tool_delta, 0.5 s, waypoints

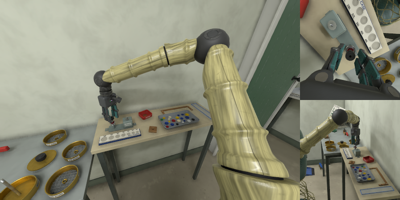R -235 368 497, 0 100 1, -53 0 -85, 40. Camera 465, 0 46 89, 100 0 0

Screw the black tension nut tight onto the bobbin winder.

R500500500500500374500
